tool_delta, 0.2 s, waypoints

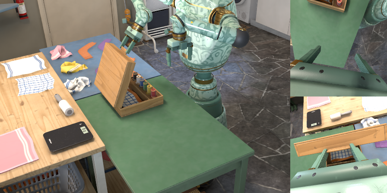R -158 832 1873, -56 78 -29, -47 -1 89, 70. L 128 807 1641, 0 100 0, 89 0 46, 109. Base. Camera 1966, -3 52 85, 100 5 0

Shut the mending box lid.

R485500497501497500496 L500500500 B500500500
